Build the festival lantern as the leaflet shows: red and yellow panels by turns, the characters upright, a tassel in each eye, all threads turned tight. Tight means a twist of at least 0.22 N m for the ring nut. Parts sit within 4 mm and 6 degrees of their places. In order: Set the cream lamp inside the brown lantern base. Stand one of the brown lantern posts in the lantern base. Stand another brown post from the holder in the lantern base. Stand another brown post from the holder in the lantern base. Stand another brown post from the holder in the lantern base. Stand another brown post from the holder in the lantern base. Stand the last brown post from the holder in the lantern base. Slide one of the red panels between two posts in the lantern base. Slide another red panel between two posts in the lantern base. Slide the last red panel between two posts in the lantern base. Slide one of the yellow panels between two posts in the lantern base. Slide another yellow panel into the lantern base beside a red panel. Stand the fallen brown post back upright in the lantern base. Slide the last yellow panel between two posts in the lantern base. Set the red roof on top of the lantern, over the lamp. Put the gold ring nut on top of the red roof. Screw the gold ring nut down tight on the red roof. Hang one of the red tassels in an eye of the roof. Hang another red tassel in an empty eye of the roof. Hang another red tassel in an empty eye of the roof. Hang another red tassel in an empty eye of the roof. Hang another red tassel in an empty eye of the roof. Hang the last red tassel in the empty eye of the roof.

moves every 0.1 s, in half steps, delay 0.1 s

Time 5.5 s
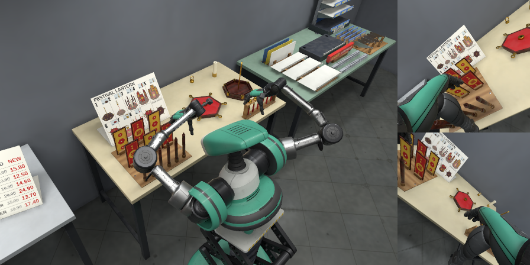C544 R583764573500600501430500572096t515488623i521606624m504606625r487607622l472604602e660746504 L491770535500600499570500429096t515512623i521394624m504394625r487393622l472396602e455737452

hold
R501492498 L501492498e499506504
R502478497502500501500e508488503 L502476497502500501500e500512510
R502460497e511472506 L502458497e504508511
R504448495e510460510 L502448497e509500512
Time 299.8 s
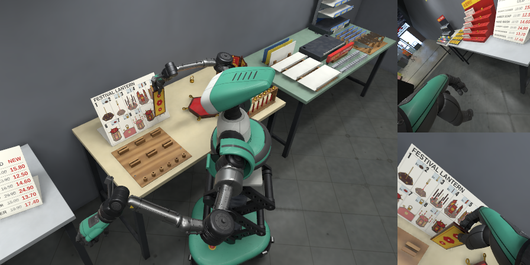C544 R452767610497600502433496574002t515539624i524555625m506555626r490543556l478542551e542733631 L422750376500600500593500536042t515481625i524425626m507425625r490460566l479461559e524733377

R561490584e585548496
R560496585e577548492
R555496589500498500500e574542487
R545508594e562536485
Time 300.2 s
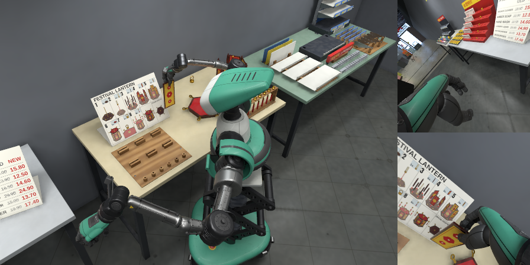C544 R464766626498600502433497574002t515539624i524555625m507555626r490543556l478542551e560743631 L422750376500600500593500536042t515481625i524425626m507425625r490460566l479461559e524734377

R530514598e543522488
R506524599498500499500e515512494
R486526598
R479524585
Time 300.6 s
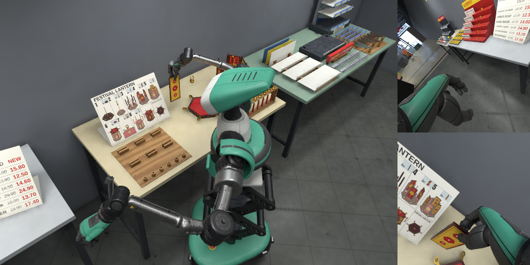C544 R471769646499600501432499573002t515539624i524555625m506555626r490543556l478542551e569748628 L422750376500600500593500536042t515481625i524425626m507425625r490460566l479461559e524734377

R479522565
R487510536
R494502511
hold
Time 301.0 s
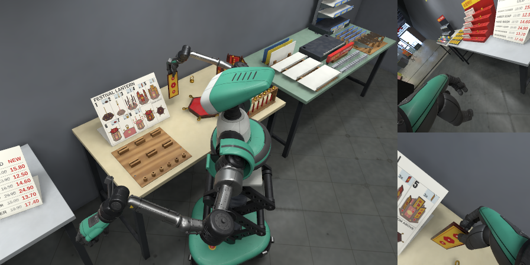C544 R467773660499600500432499573002t515539624i524555625m506555626r490543556l478542551e567746629 L422750376500600500593500536042t515481625i524425626m507425625r490460566l479461559e524734377

hold
R500500500
hold
B499499500
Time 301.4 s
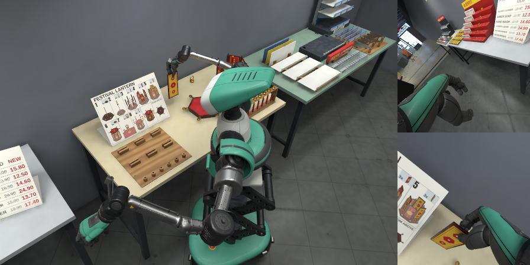C544 R467773660499600501432499573002t515539624i524555625m506555626r490543556l478542551e567746629 L422750376500600500593500536042t515481625i524425626m507425625r490460566l479461559e524734377

B495495500
B489489500
B483482499
B478477499
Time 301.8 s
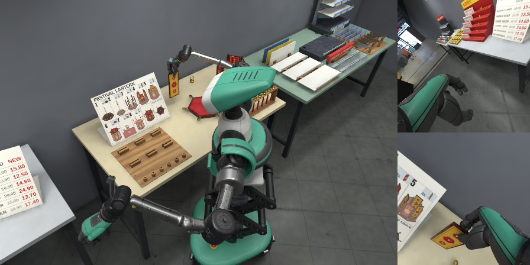C544 R470773662499600501432499573002t515539624i524555625m506555626r490543556l478542551e569746631 L424751378501600500593499536042t515481625i524425626m507425625r490460566l479461559e526734379

B473472499
B469468499
B466465499
B465463499
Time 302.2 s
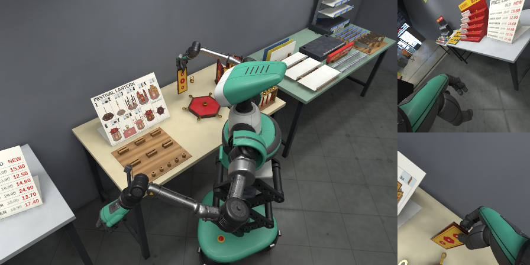C544 R484773674499600501432499573002t515539624i524555625m506555626r490543556l478542551e581746642 L437750391500600500593500536042t515481625i524425626m507425625r490460566l479461559e537734389

B463462499
B463461499
B463462499
B465464499
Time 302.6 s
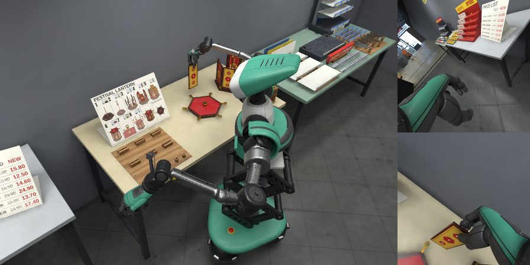C544 R501773690499600501432499574002t515539624i524555625m506555626r490543556l478542551e598746656 L454750406500600500594500535042t515481625i524425626m507425625r490460566l479461559e554734404

B468467499
B472470499
B476474499
B480480499
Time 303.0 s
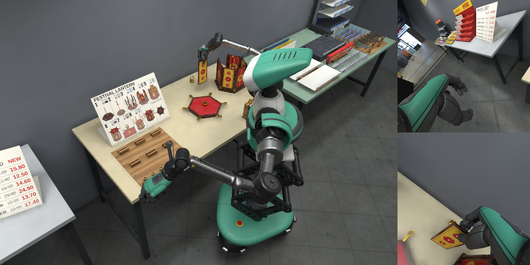C544 R516773702499600501433499574002t515539624i524555625m506555626r490543556l478542551e614746669 L468749419500600500594500535042t515481625i524425626m507425625r490460566l479461559e569734417

B485485500
B491491500
Rm499494497
hold
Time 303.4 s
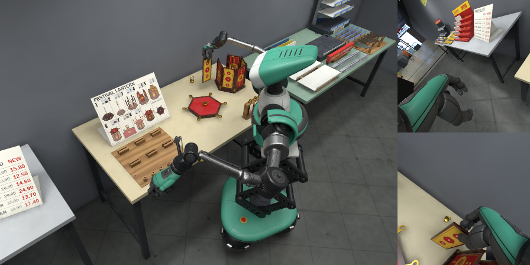C544 R523773708499600501433499574001t515539624i524555625m506555626r490543556l478542551e621746675 L475749424500600500594500535042t515481625i524425626m507425625r490460566l479461559e576734423

hold
hold
hold
R505502529
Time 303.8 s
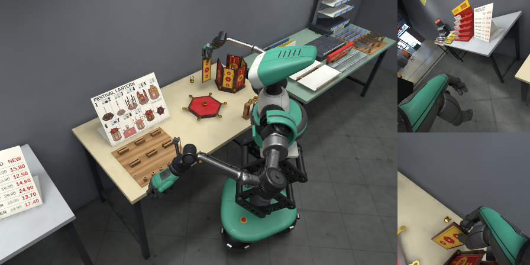C544 R522773707499600501433499574001t515539624i524555625m506555625r490543556l478542551e621746675 L474750424500600500594500535042t515481625i524425626m507425625r490460566l479461559e576734423

R503504558
R504506582
R509508591
R521508596
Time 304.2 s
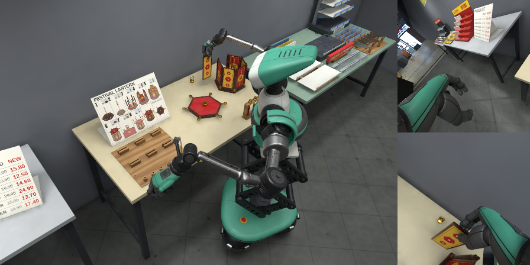C544 R523774720500600500432499574001t515539624i524555625m506555625r490543556l478542551e620745676 L474750424500600500594500535042t515481625i524425626m507425625r490460566l479461559e576734423

R535506591500500500500
R552508582e508508496
R567508570e517518495
R575512559
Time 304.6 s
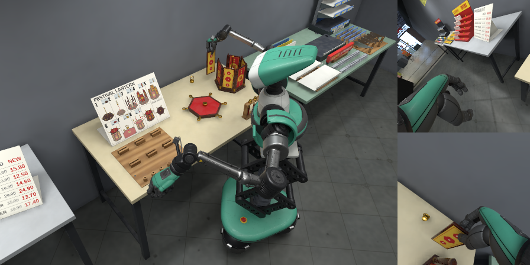C544 R532776738500600500432500574001t515539624i524555625m506555625r490543556l478542551e619745676 L474750424500600500594500535042t515481625i524425626m507425625r490460566l479461559e576733423

R575514547
R561514520
R541512494
R522508485
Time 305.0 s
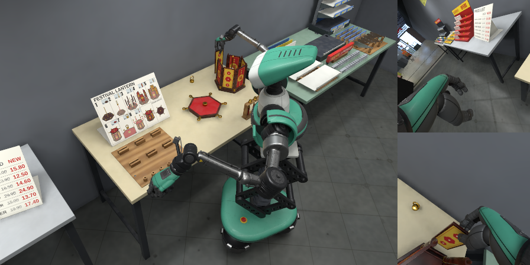C544 R546779745500600500432500574001t515539624i524555625m506555625r490543556l478542551e625748674 L474750424500600500594500535042t515481625i524425626m507425625r490460566l479461559e576734423

R511504489
hold
Rt500511497
hold
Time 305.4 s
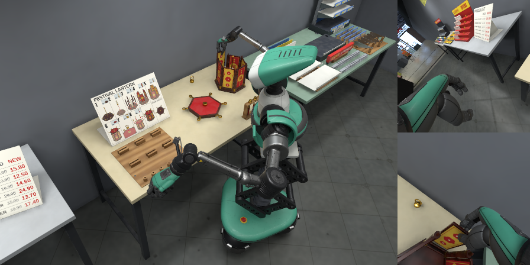C544 R548780743500600500432500574001t515539624i524555625m506555625r490543556l478542551e629750672 L474750424500600500594500535042t515481625i524425626m507425625r490460566l479461559e576734423

hold
hold
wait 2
R505504504496498499500
R511508506493496499500
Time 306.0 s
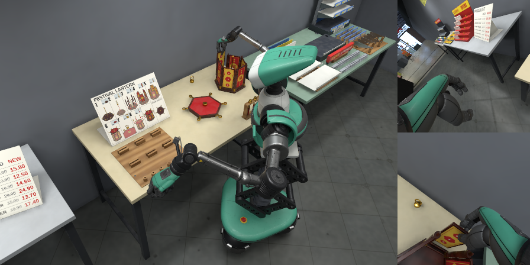C544 R548780743500600500432500574002t514538625i524555625m506555625r490543556l478542551e629750673 L474750424500600500594500535042t515481625i524425626m507425625r490460566l479461559e576734423

R512508501493496499500
R511506493
R510506487
R509506489
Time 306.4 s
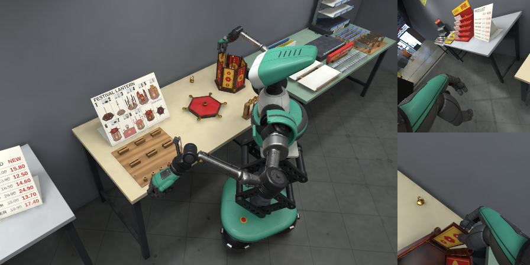C544 R550782743500600496431503572002t514538625i524555625m506555625r490543556l478542551e629750672 L474750424500600500594500535042t515481625i524425626m507425625r490460566l479461559e576734423

R505506494
R501508498
R500510500
R500508500e498508499
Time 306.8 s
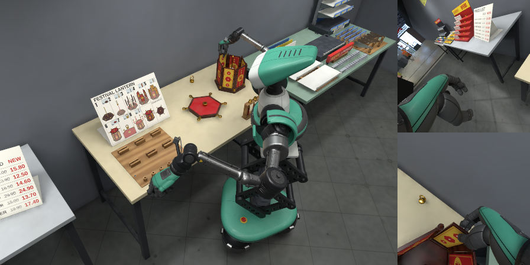C544 R551783741500600496431503572002t514538625i524555625m506555625r490543556l478542551e631751672 L474750424500600500594500535042t515481625i524425626m507425625r490460566l479461559e576734423

hold
R500504500
hold
hold
R500500500
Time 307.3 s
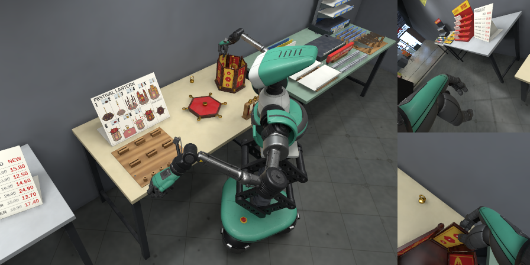C544 R551784742500600496431503572001t514538625i524555625m506555625r490543556l478542551e630752671 L474750424500600500594500535042t515481625i524425626m507425625r490460566l479461559e576733423

R500498500
R502498501
R503498502501500498500
hold
R500500500
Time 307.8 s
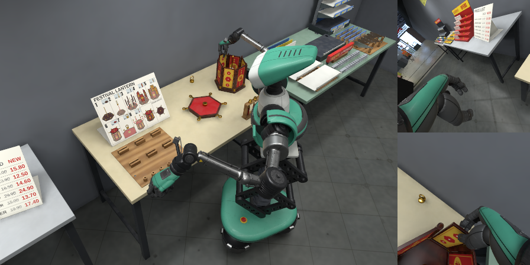C544 R552784742501600496431504572002t514538625i524555625m506555625r490543556l478542551e630752671 L474750424500600500594500535042t515481625i524425626m507425625r490460566l479461559e576734423

R500504497503500500500
R498506493504500501500
R500506487507500501500
R500506484509500502500
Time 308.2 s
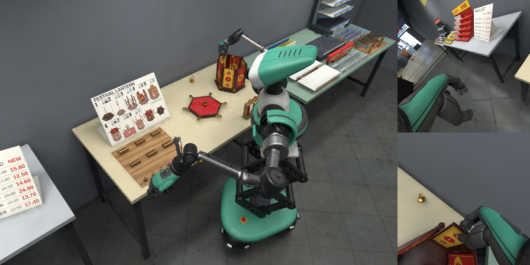C544 R552785741501600498431502572002t514538625i524555625m506555625r490543556l478542551e631752671 L474750424500600500594500535042t515481625i524425626m507425625r490460566l479461559e576733423

R505506484508500503500
R508504486506500505500
hold
R502500497
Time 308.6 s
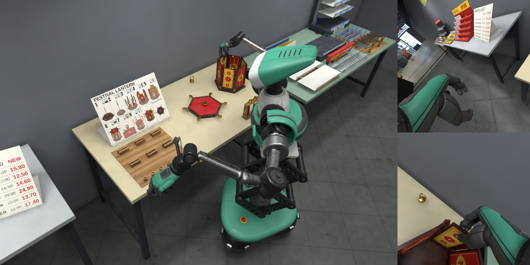C544 R552786739499600504431497572002t514538625i524555625m506555625r490543556l478542551e636755668 L474750424500600500594500535042t515481625i524425626m507425625r490460566l479461559e576733423

hold
hold
R500506500502500501500
R500512500
R500512500
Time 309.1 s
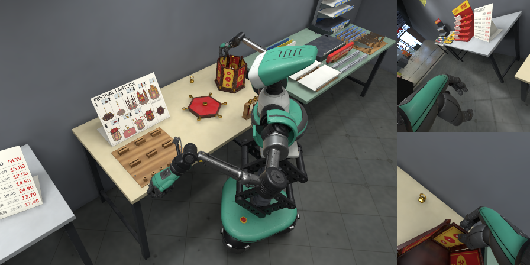C544 R553786738498600505431495572002t514538625i524555625m506555625r490543556l478542551e637755668 L474750424500600500594500535042t515481625i524425626m507425625r490460566l479461559e576733423

R500508500t501509497i499496498m500496498
Rt500503499i500499499m500499499
Rt500499500i500501500m500501500
Rt500499500i500501500m500501500
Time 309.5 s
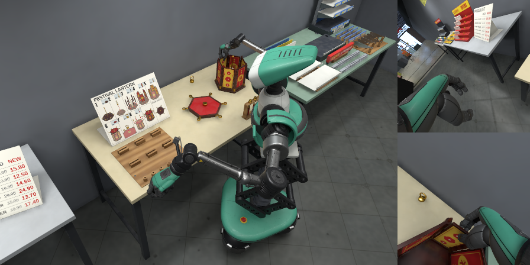C544 R553788738498600505431495572003t514538625i524556625m506556625r490543556l478542551e637755668 L474750424500600500594500535042t515481625i524425626m507425625r490460566l479461559e576733423

Rt500498500i500502500m500502500
Rt500498500i500503500m500502500
Rt500494500i500505500m500505500r500499501l500499501
Rt501492500i500507500m500507500r500497503l500500503
Rr500498506l500499503
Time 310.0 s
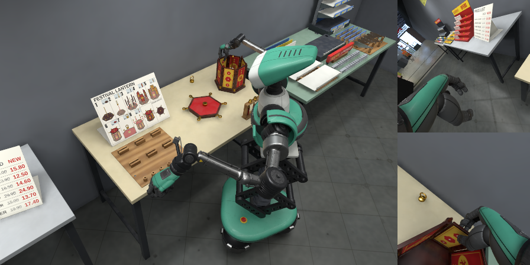C544 R553788738498600505431495572010t514534625i524560625m506559625r490542556l478541551e637755668 L474750424500600500594500535042t515481625i524425626m507425625r490460566l479461559e576733423

Rt501497499l501497504
Rr500500503l501498504
Rr500500502l501499503
Rr500500502
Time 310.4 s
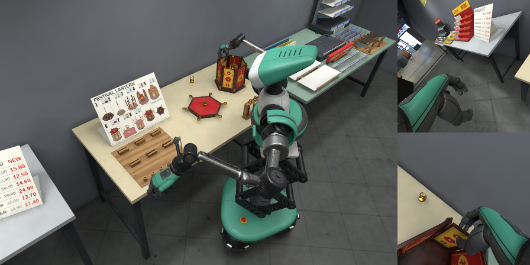C544 R553788738498600505431495572021t515529624i524565625m506564625r490540562l479539556e637755668 L474750424500600500594500535042t515481625i524425626m507425625r490460566l479461559e576733423

Rr500500502l500500502
Rr500500502
R500498500r500500502
R500492500t500497500i500503500m500504500
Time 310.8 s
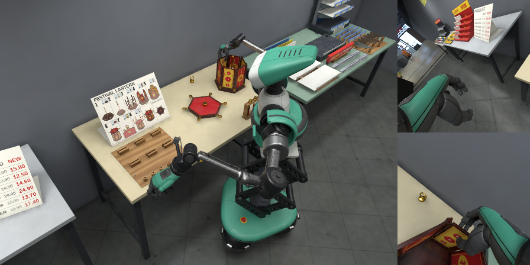C544 R553788738498600505431495572021t515529624i524565625m506565625r490540565l479539559e637755668 L474750424500600500594500535042t515481625i524425626m507425625r490460566l479461559e576733423

R498466499t500491500i500509500m500510500
R491438498t500487500i500513500m500513500e484490510
R459426493498502499500e463480522
R429432487498506499500i500505500e442468531
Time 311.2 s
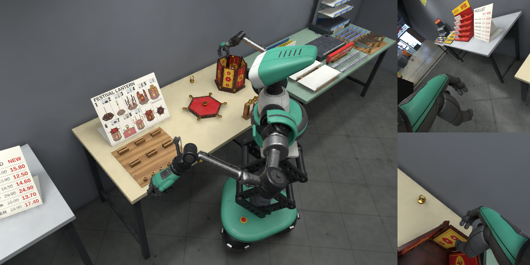C544 R552784738498600505431495572033t515523624i524571625m506571625r490540566l479539559e636754669 L474750424500600500594500535042t515481625i524425626m507425625r490460566l479461559e576733423

R407462483498506499500e435466530
R398496481498506499500
R400530482498508499500
R407552483497508500500
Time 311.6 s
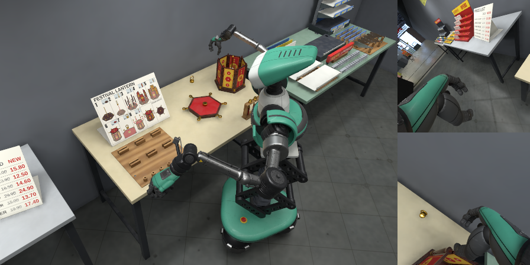C544 R534774735499600503434497575048t515515624i524578625m506578625r490540566l479539559e623747675 L474750424500600500594500535042t515481625i524425626m507425625r490460566l479461559e576734423

R413566485497508500500
R417572486497508500500
R420578485498506499500
R424582486498506499500
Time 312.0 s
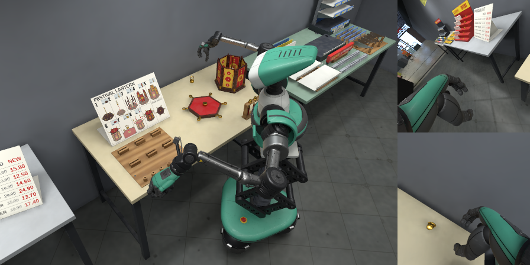C544 R515786732500600501438499579048t515515624i524578625m506578625r490540566l479539559e609740678 L474750424500600500594500535042t515481625i524425626m507425625r490460566l479461559e576734423

R430584488499508502500
R439586490499508502500
R459580493e435498489
R480564497500504500500
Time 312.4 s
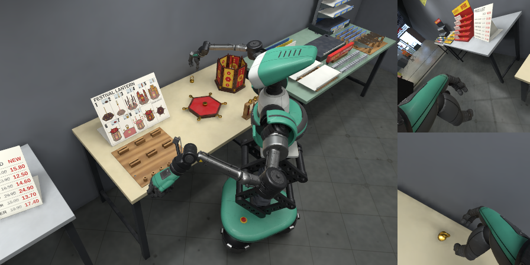C544 R501801729500600500442500581048t515515624i524578625m506578625r490540566l479539559e591738677 L474750424500600500594500535042t515481625i524425626m507425625r490460566l479461559e576734423

R496540502
R502522501
hold
hold
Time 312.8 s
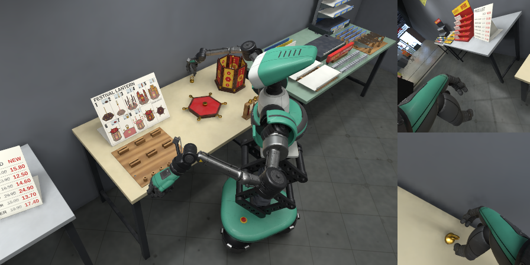C544 R496813729500600500443500582048t515515624i524578625m506578625r490540566l479539559e585738675 L474750424500600500594500535042t515481625i524425626m507425625r490460566l479461559e576734423

R501500498
hold
hold
hold
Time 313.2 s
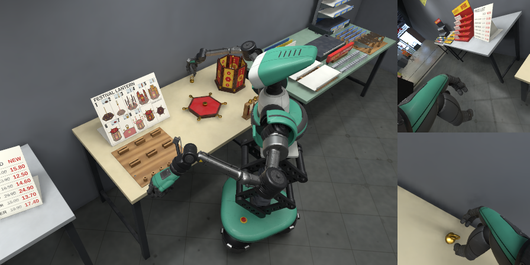C544 R496813728500600500443500582048t515515624i524578625m506578625r490540566l479539559e585738675 L474750424500600500594500535042t515481625i524425626m507425625r490460566l479461559e576734423

R501520496
R501540493
R502552494 L500500500
R501554498t500503500i500497500m500497500
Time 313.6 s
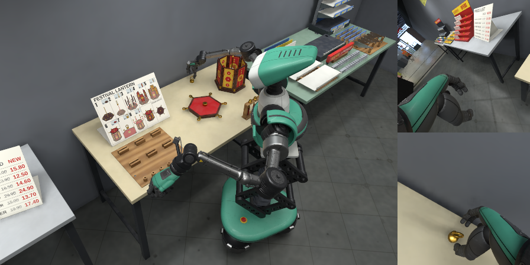C544 R497819727500600500443500582048t515515624i524578625m506578625r490540566l479539559e584739675 L474750424500600500594500535042t515481625i524425626m507425625r490460566l479461559e576734423

R500554500t500509500i500492500m500491500
R500546500t500512500i500488500m500488500
R500526500t500511500i500488500m500489500
R500508500t500508500i500495500m500495500
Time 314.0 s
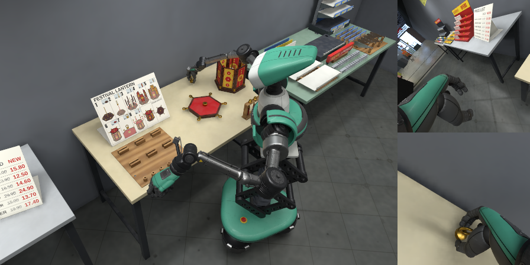C544 R497829727500600500443500582033t515523624i524571625m506570626r490540566l479539559e580743674 L474750424500600500594500535042t515481625i524425626m507425625r490460566l479461559e576734423

Rt500498500i500500499m500499500
Rt501506498i499497499m500496498r500500499l500500499
Rt501515496i499493498m500491497r500500497l501500497
Rt502521494i499490498m500490496
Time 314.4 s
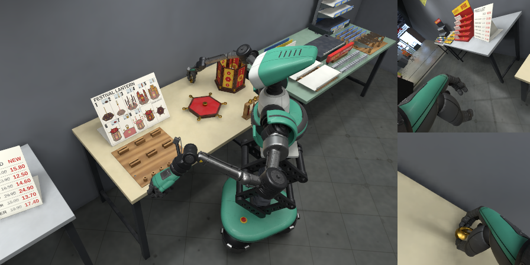C544 R496829727500600500443500582025t515526624i524566625m506566625r490540565l478539559e579743674 L474750424500600500594500535042t515481625i524425626m507425625r490460566l479461559e576734423

R503502500r500500497l501501497 L499502504t500502500i500498500m500498500
R502486501t502521493i499490497m500489496r500500497 L497514526
R500466497500498500500m500488496r500500497l500500498 L496528553
R494444485500488500500t501517495i498492498m499490497r500500497l500500498 L496540573
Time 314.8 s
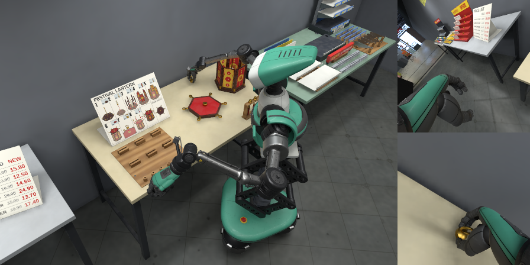C544 R497827727500600500443500582022t516528624i524565625m506566625r490540561l479540555e580743674 L474752427500600500594500535045t515483625i524423626m507423625r490460566l479461559e576734423

R494436469500476500500t501513496i498494498m499491497l500501498 L496548583500502500500
R489430453500468500500t501516495i498493498m499490496r500501497l500501498 L494552589
R487430442499464502500t501518495i499491498m500489496l500501498 L494552589
R485432435499464502500t501521494i499490498m500488496 L494552589500502500500
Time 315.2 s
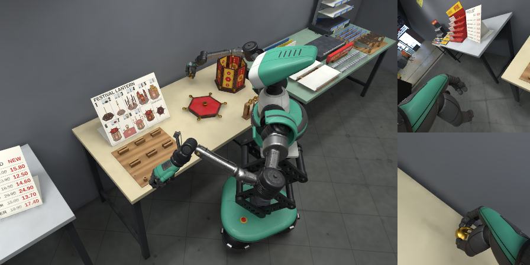C544 R495814720500600501429500571023t515527624i523565625m506566625r490540558l479540552e588739676 L473762445500600500594500534046t515483625i524423626m507423625r490460566l479461559e575735424

R483436431500464500500i499490497r500501499l500501499 L495552590
R482436430498462499500 L495552590
R482438430498462499500t501520494m500489495r499501499 L494552589502502501500e460490512
R481438427500464500500 L494552589
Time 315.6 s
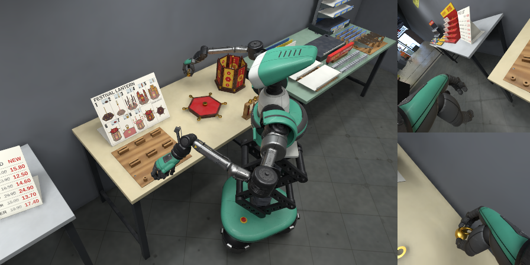C544 R491802707500600500415500552022t515527624i524564625m506565625r490541557l478541551e595738677 L472772462500600499594500533046t515483625i524423626m507423625r490460566l479461559e569734425

R481440427500464500500t501519494i499492498r500501499 L494550589
R483440428497464500500 L494552589501502498500
R483442428497462500500 L493550586
R481442427500462500500 L495544575
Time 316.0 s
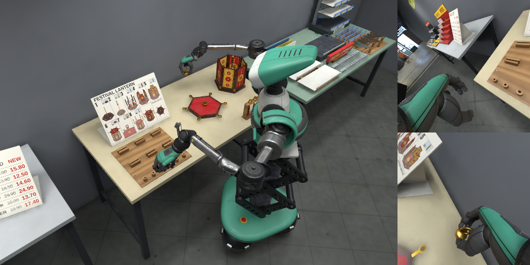C544 R487788690500600500403500525022t515527624i524564625m507565625r490542556l478542551e595736677 L471785483500600500595500532046t515483625i524423626m507423625r490460566l479461559e558733430

R480440428500464500500 L497534559
R481438427500464500500 L498518532
R483440428500464500500
R483440428500464500500e469480494
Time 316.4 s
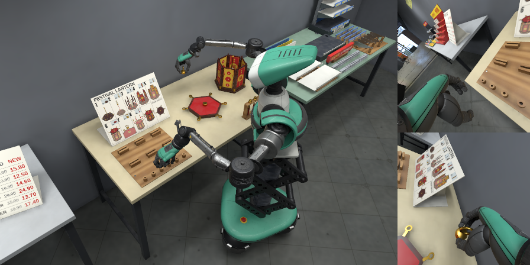C544 R483777677500600500400500501022t515527624i524564625m507565625r490542556l478542551e592734677 L470791493500600500595500532046t515483625i524423626m507423625r490460566l479461559e550734435

R483440428498464499500e466476491
R483440428498464499500e463476486
R482442430499464502500e461478485 L502500501
R484448439499468502500e466478486 Le500496500
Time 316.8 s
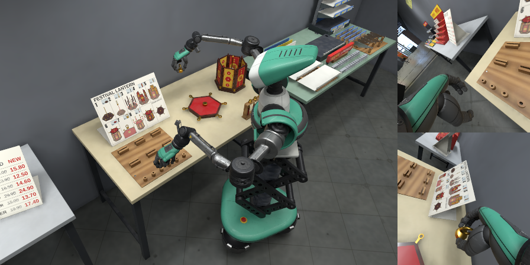C544 R479763660500600500404500472022t515527624i524564625m507565625r490542556l478542551e585730675 L470791493500600500595500532046t515483625i524423626m507423625r490460566l479461559e550733435

R487456449500474500500 L500498500
R494472469500484500500
hold
hold
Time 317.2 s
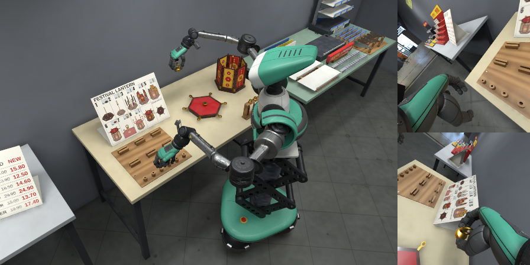C544 R476756651500600500410500456022t515527624i524564625m507565625r490542556l478542551e579726672 L470791493500600500595500532046t515483625i524423626m507423625r490460566l479461559e550733435

hold
B500499498
B499497490
B497493478
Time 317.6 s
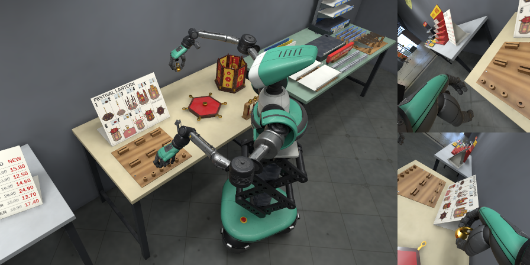C544 R477756651500600500410500457022t515527624i524564625m507565625r490542556l478542551e579726672 L470791494500600500595500531046t515483625i524423626m507423625r490460566l479461559e550733435

B494488466
B492484455
Rt502519494m499490496r499501500 B490481446
B489479437
